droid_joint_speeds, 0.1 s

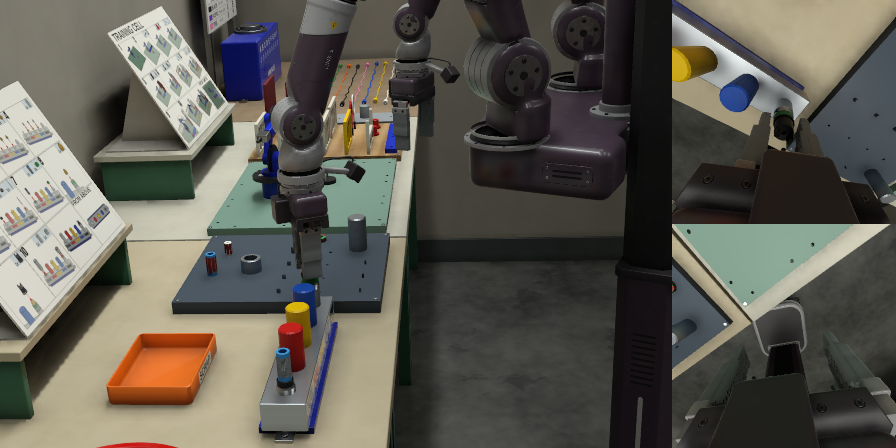R joints -20 9 35 110 0 27 20, 352 -80 155, 0 0 -100, 0 -100 0, 94. L joints 47 16 45 98 1 22 -1, 285 429 95, 0 -1 -100, 73 -68 0, 34. Torso joints 806. Base. Camera -443 1526 648, 49 -80 -35, -86 -50 -6

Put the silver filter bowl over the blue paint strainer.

[0.00, 0.00, 0.00, 0.00, 0.00, 0.00, 0.00, 0.00, 0.00, -0.09, -0.05, 0.05, 0.00, 0.09, 0.00, 0.64, 0.001, 0.000, 0.000, 0.00]
